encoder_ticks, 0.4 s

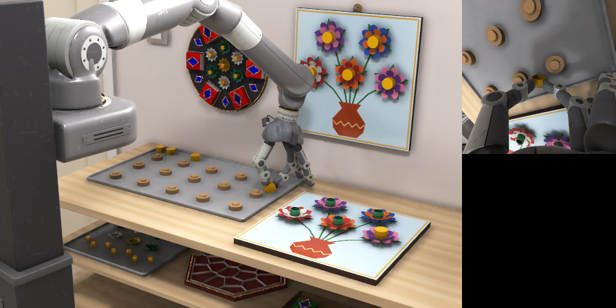R joints -12 75 -25 62 17 71 -21, 699 11 847, -17 11 -98, 93 -32 -20, 14, tips 0 -21 175, 30 114 166, 0 16 177, -30 111 168. Torso joints 903. Base. Camera -680 -1134 1527, 69 65 -32, 69 -72 1
1917,2906,1763,2755,2236,2857,1814,14,0,-21,175,30,114,166,0,16,177,-30,111,168,903,0,0,2048

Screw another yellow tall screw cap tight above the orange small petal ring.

1917,2906,1763,2755,2236,2857,1814,28,0,-29,176,30,124,157,0,26,178,-30,124,158,903,0,0,2048
